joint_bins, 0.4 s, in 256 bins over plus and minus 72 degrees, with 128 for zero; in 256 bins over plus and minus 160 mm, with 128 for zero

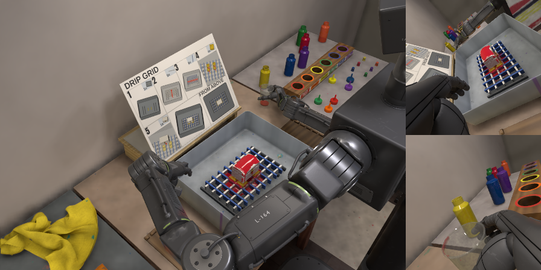R joints 8 9 0 77 -50 -30 140, 610 -344 54, 90 15 -41, 17 -98 1, 71, tips 12 -3 105, 18 80 105, 3 80 106, -11 81 102, -23 85 87. L joints 19 79 -27 107 110 -66 -62, 414 333 202, 0 0 -100, -26 97 0, 81, tips 12 21 98, 18 -99 98, 3 -99 99, -10 -100 96, -24 -97 79. Torso joints 803. Base. Camera -100 756 1060, 50 -51 -70, -71 -70 0

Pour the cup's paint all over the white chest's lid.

124 130 128 135 133 126 125 252 128 126 128 127 131 128 128 131 128 128 131 128 128 128 129 128 128 128 128 128 128 128 255 128 128 128 128 128 128 128 128 128 128 128 128 128 128 128 128 128 128 128
